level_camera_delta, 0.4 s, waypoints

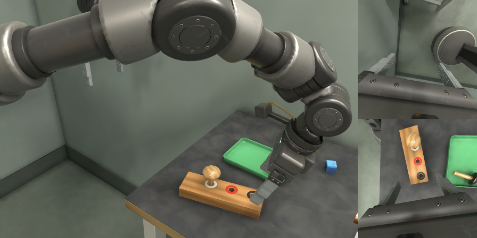R 167 481 527, -38 91 15, 38 0 92, 92. L -223 429 941, 0 100 0, -63 0 -78, 110. Camera 559, 0 53 85, 100 1 0

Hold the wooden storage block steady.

R493556503500500500500 L501500500
